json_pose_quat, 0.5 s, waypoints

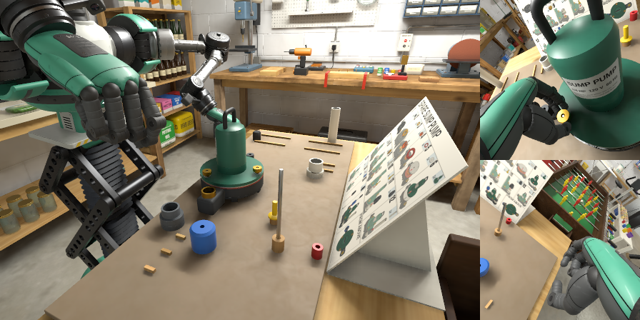R 535 -360 1124, 0 1 -100, 100 7 0, 14, tips 18 26 107, 17 68 108, 7 43 74, -10 41 66, -22 39 60. L 435 114 912, 12 -12 -99, -96 -26 -8, 20, tips 15 -27 125, 24 -62 126, 7 -62 126, -10 -40 66, -22 -39 59. Base. Camera 793 -582 1254, -38 82 -43, 91 41 -3
{"right": {"position": [0.535, -0.360, 1.124], "rotation": [0.003, -0.681, -0.732, -0.002], "gripper": 0.014, "thumb": [0.018, 0.026, 0.107], "index": [0.017, 0.068, 0.108], "middle": [0.007, 0.043, 0.074], "ring": [-0.010, 0.041, 0.066], "little": [-0.022, 0.039, 0.060]}, "left": {"position": [0.435, 0.114, 0.912], "rotation": [0.012, 0.789, -0.608, 0.085], "gripper": 0.020, "thumb": [0.015, -0.027, 0.125], "index": [0.024, -0.062, 0.126], "middle": [0.007, -0.062, 0.126], "ring": [-0.010, -0.040, 0.066], "little": [-0.022, -0.039, 0.059]}, "base": [0.000, 0.000, 0.000]}

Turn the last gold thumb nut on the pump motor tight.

{"right": {"index": [0.018, 0.067, 0.108], "ring": [-0.010, 0.040, 0.066]}, "left": {"rotation": [0.014, 0.776, -0.625, 0.083], "gripper": 0.000, "thumb": [0.019, -0.062, 0.110], "index": [0.021, -0.045, 0.119], "middle": [0.005, -0.046, 0.118], "ring": [-0.010, -0.040, 0.063], "little": [-0.020, -0.040, 0.056]}}
